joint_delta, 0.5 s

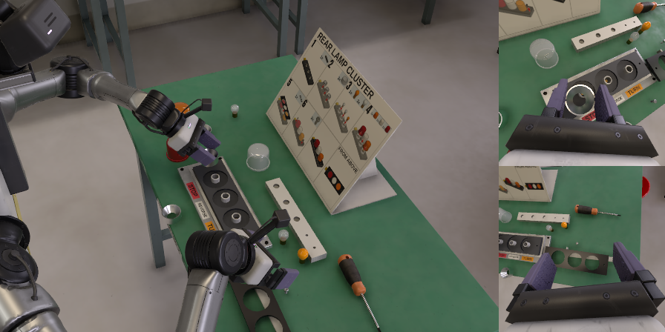R joints 50 69 -35 129 -119 75 38, 499 -327 1056, 70 16 -70, 22 -97 0, 94. L joints 58 44 -65 118 -137 59 36, 548 115 933, 61 -45 -65, -59 -80 -1, 46. Torso joints 278. Base. Camera 169 -932 1979, 30 65 -70, 91 -41 1

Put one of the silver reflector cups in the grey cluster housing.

R501500500500501500500500 L538338458402537489414493 B500500500
